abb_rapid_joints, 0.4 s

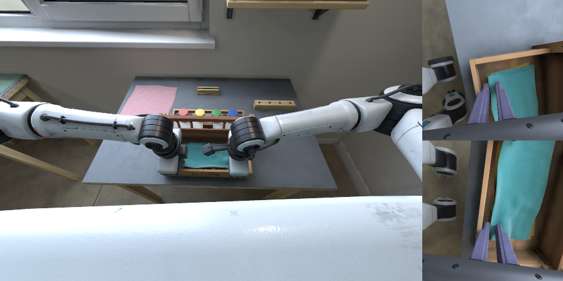R joints 76 30 -100 124 -117 84 10, 336 -84 39, 12 0 -99, 99 -6 12, 14. L joints 79 35 -103 124 64 -80 0, 348 105 39, 12 -1 -99, 99 -6 12, 14. Torso joints 347. Base. Head -2 58. Camera 139 -2 541, 53 -2 -85, -3 -100 0
T_ROB_R: MoveAbsJ [75.8,30.4,-100.2,124.3,-117.1,83.8,10.4], vmax, fine, tool0;
T_ROB_R: g_MoveTo 14.3;
T_ROB_L: MoveAbsJ [78.7,34.7,-102.5,124.4,64.3,-79.9,0.2], vmax, fine, tool0;
T_ROB_L: g_MoveTo 14.2;
Set_torso [347.0];
Set_base [0.0,0.0,0.0];
Set_head [-2.0,58.1];

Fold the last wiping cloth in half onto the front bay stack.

T_ROB_R: MoveAbsJ [78.0,30.7,-97.8,124.6,-112.6,85.6,9.2], vmax, fine, tool0;
T_ROB_L: MoveAbsJ [80.9,35.0,-100.2,124.7,68.9,-81.6,-1.1], vmax, fine, tool0;
